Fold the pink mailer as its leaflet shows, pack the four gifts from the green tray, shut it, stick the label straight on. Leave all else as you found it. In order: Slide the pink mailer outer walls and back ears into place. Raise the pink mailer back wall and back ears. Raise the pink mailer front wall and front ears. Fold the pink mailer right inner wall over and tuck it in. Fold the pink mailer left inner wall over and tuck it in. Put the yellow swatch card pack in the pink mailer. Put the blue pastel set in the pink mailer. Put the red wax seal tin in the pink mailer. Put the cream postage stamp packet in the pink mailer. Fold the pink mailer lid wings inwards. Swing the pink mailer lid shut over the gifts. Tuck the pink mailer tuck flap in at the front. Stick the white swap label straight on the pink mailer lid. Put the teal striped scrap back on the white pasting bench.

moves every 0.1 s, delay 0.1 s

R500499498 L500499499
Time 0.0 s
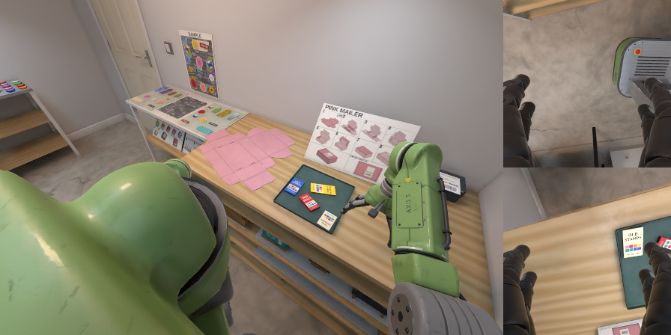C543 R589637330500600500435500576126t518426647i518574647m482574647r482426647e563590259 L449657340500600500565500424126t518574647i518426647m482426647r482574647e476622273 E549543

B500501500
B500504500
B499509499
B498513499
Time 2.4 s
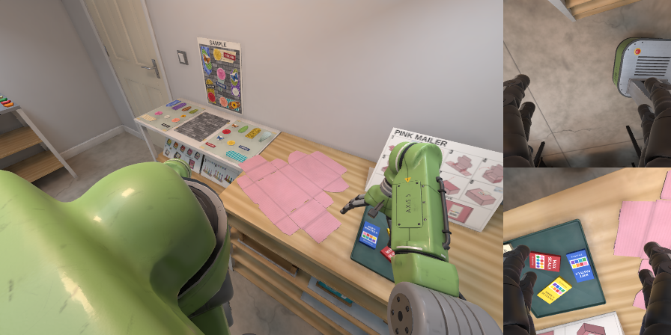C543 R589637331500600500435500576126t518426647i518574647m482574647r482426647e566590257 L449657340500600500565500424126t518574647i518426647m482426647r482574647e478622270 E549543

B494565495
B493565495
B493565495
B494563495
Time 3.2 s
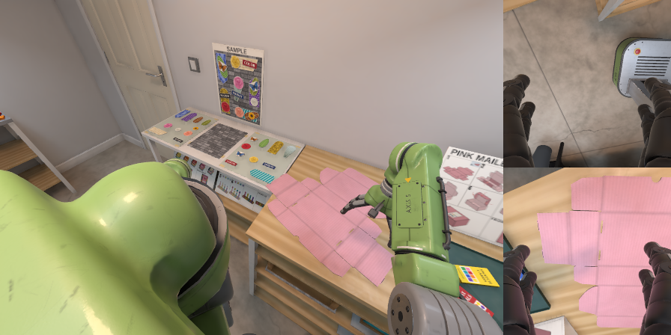C543 R589637330500600500435500576126t518426647i518574647m482574647r482426647e566590257 L449657340500600500565500424126t518574647i518426647m482426647r482574647e478622271 E549543

B495554496
B495553496
B495550496
B495547496
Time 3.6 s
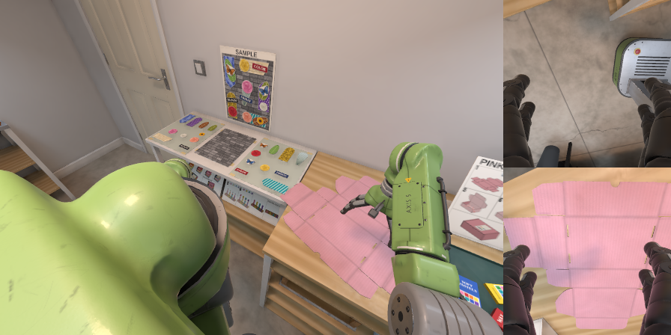C543 R589637330500600500435500576126t518426647i518574647m482574647r482426647e565590257 L449656340500600500565500424126t518574647i518426647m482426647r482574647e478622271 E549543

B495543497
B496540497
B496536497
B496533497
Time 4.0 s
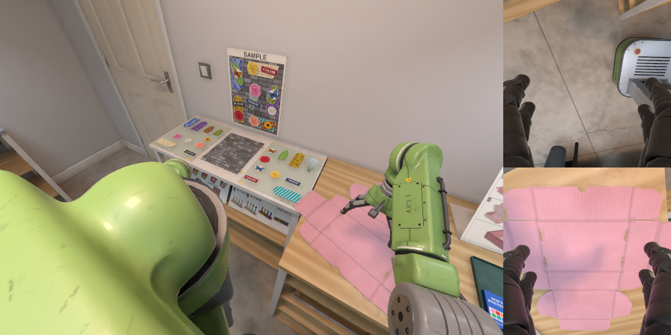C543 R589637330500600500435500576126t518426647i518574647m482574647r482426647e565590258 L449657339500600500565500424126t518574647i518426647m482426647r482574647e478622271 E549543

B497529498
B498525498
B498520499
B498517499
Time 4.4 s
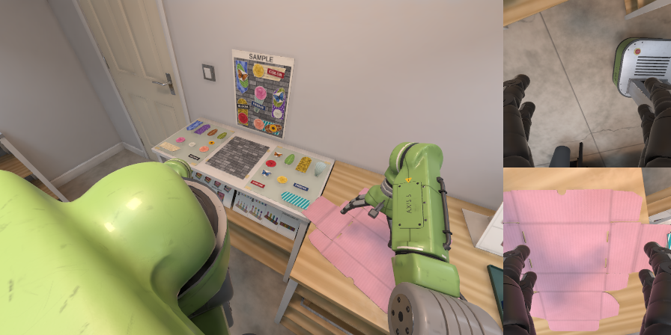C543 R589637330500600500435500576126t518426647i518574647m482574647r482426647e565590258 L449657339500600500565500424126t518574647i518426647m482426647r482574647e477621272 E549543

B499512499
B499508499
hold
hold
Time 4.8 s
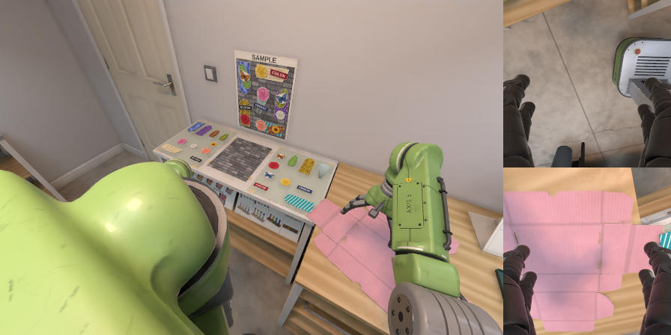C543 R589637330500600500435500576126t518426647i518574647m482574647r482426647e564590259 L449657339500600500565500424126t518574647i518426647m482426647r482574647e477621272 E549543

hold
hold
hold
hold
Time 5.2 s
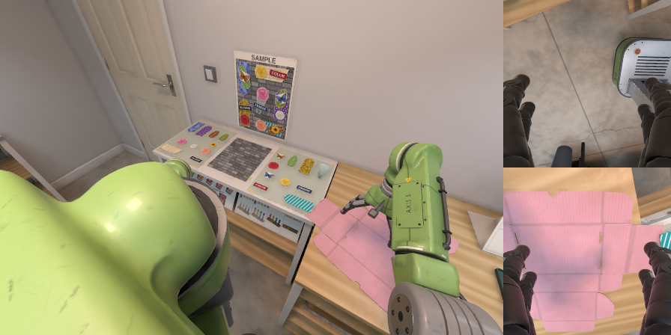C543 R589637331500600500435500576126t518426647i518574647m482574647r482426647e563590260 L449656340500600500565500424126t518574647i518426647m482426647r482574647e476622273 E549543

B500501501
B498506503
B496511505
B497509504
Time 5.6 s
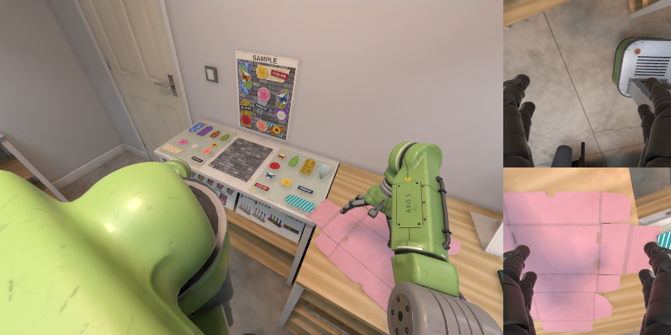C543 R588637331500600500435500576126t518426647i518574647m482574647r482426647e563590260 L448656340499600500565500424126t518574647i518426647m482426647r482574647e475622273 E549543

hold
hold
hold
hold
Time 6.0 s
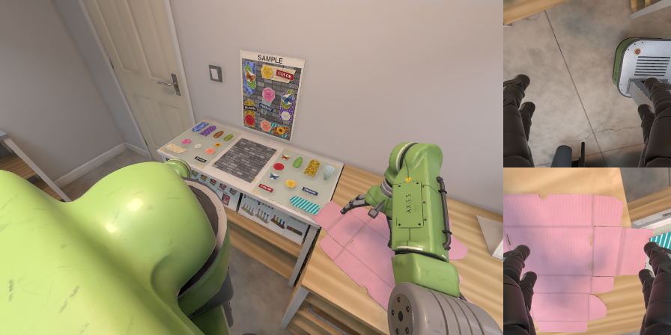C544 R589637330500600500435501576126t518426647i518574647m482574647r482426647e565590258 L449657339500600500565500424126t518574647i518426647m482426647r482574647e477621272 E549543

hold
hold
hold
hold
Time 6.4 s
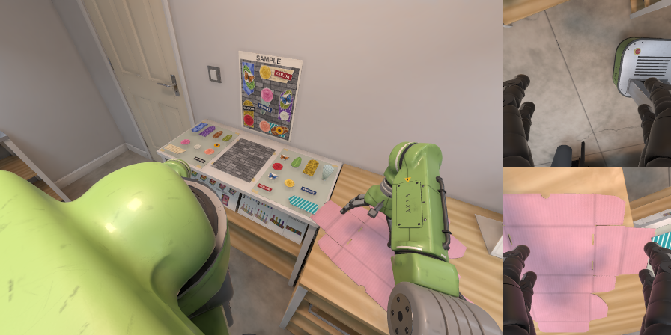C543 R589637331500600500435500576126t518426647i518574647m482574647r482426647e563590259 L449657340500600500565500424126t518574647i518426647m482426647r482574647e476622273 E549543

hold
L499498499500501502500t500499500i500501500m500501500r500499500
R504496499501499500500t500506500i500494500m500494500r500506500 L486494504500507509500t500494500i500506500m500506500r500494500
R506493501502498499500t500512500i500489500m500489500r500511500 L471490510499513517500t500488500i500512500m500512500r500488500
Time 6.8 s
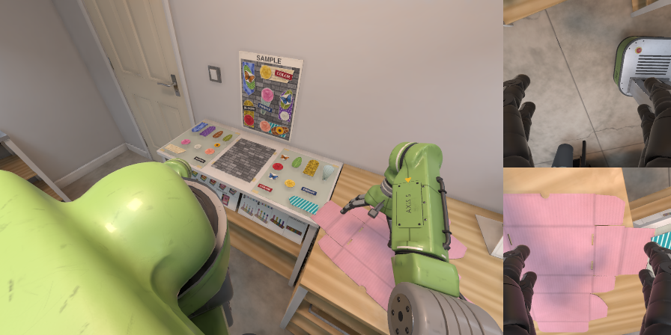C543 R589637331500600500435500576126t518426647i518573647m482573647r482427647e563590259 L448656340497600500563502423126t518573647i518427647m482427647r482573647e476622273 E549543

R508493501502497498500t500511500i500489500m500489500r500511500 L465487514497517521500t500489500i500511500m500511500r500489500
R509494500502496498500t500509499i500490499m500490499r500510499 L464486516496519523500t500491500i500511500m500511500r500489500
R510495499502496499500t500506500i500489500m500489500r500511500 L465482518495519525500t500494500i500511500m500511500r500489500
R512495499502496499500t500505500i500489500m500489500r500511500 L466478519494520526500t500495500i500511500m500511500r500489500
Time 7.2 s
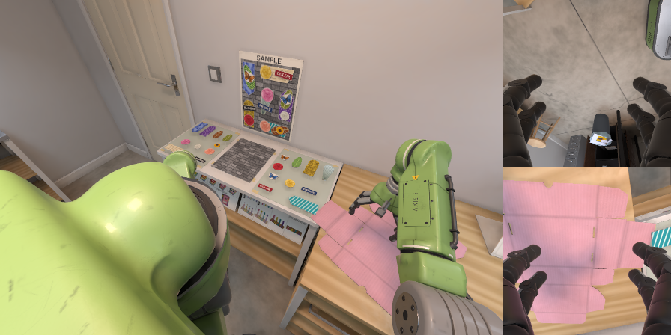C543 R593634331502600503431499572102t518441647i518559647m482559647r482441647e564589259 L432651347467594500539514409102t518559647i518442647m482442647r482558647e474622278 E549543

R513496499502496498500t500505500i500488500m500488500r500512500 L469474522493520526500t500495500i500511500m500511500r500489500
R513496498503495498500t500507500i500489500m500489500r500511500 L472471525493520527500t500493500i500511500m500511500r500489500
R512497498502495498500t500508500i500489500m500489500r500511500 L477467528492520527500t500492500i500511500m500511500r500489500
R513498498502495498500t500508500i500495500m500495500r500505500 L481464530491520527500t500492500i500504500m500504500r500496500
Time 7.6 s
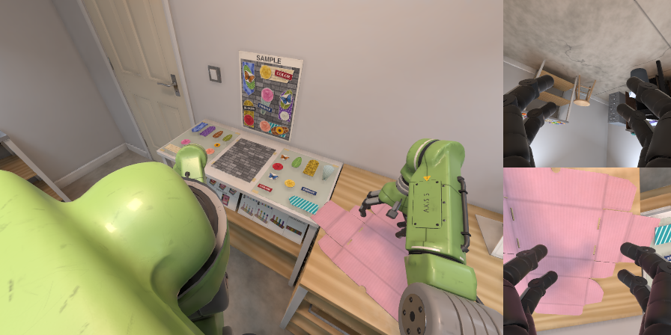C543 R598633332504600506427499568083t518447647i518546647m482546647r482454647e566588258 L419641356438578504510513401084t518553647i518454647m482454647r482546647e473624285 E549543

R514498497502495498500t500509500i500495500m500495500r500505500 L487462531491519527500t500491500i500505500m500505500r500495500
R514498496502495498500t500509500 L492461533491519526500t500491500
R515499496502494498500t500499500i500495500m500495500r500505500 L498459535491518526500t500501499i500505499m500505499r500495499
R515499496501494498500t500509499i500481497m500481497r500519497 L504459535491517527500t500491499i500519497m500519497r500481497
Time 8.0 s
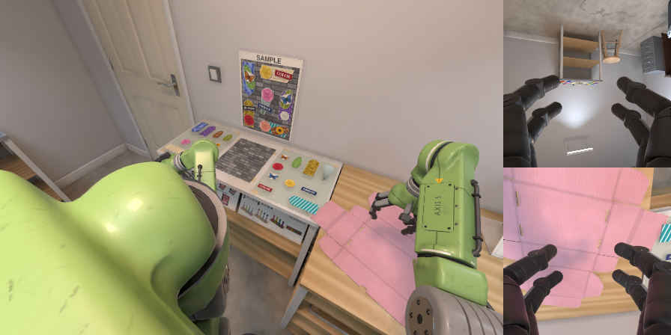C543 R604632331506599509421499562064t518459647i518539647m482539647r482461647e569589257 L412622372414548517477494403064t518541647i518461647m482461647r482539647e474624291 E549543

R515499496501494497500t500502500i500498500m500498500r500502500 L510458536490517527500t500498500i500502500m500502500r500498500
R515500496502494497500t500512498i500491498m500491498r500509498 L514460536490517526500t500497500i500495501m500495501r500505501
R515500496502495498500t500499500i500509501m500509501r500491501 L520460536491516526500i500491501m500491501r500509501
R515500495501495498500 L525461535491515526500
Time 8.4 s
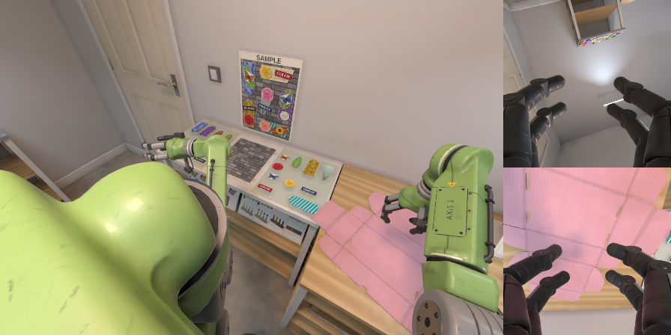C543 R611632330509599512416501554047t518466646i518529646m482529646r482471646e571589256 L417604389407517534462468413057t518538647i518465647m482465647r482535647e476624296 E549543

R515500495501494497500 L530462535491515525500
R515501494501494497500 L534465534491515525500
R516501494501494497500 L538467533491514525500
R516501494501494497500i500501500m500501500r500499500 L541469531492513526500
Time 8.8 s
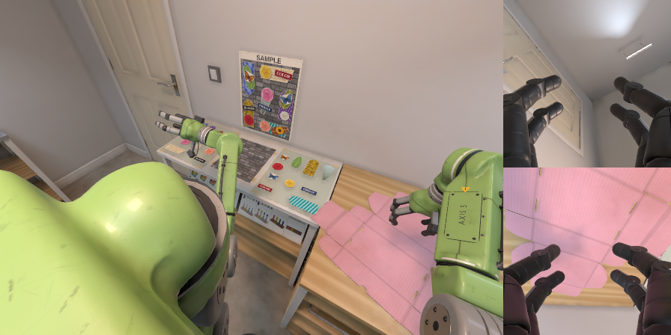C543 R618633328511598514412503547059t518462646i518537647m482537647r482463647e573590255 L430587405415490552462442427060t518538646i518462647m482462647r482538647e478624300 E549543

R516502494501494497500 L545471530492513526500
R516502494501494497500e504503499 L549474529492513525500e506495506
R515501494501494497500 L551477527493512525500e507494506
R515501494501494497500 L554479524494512525500
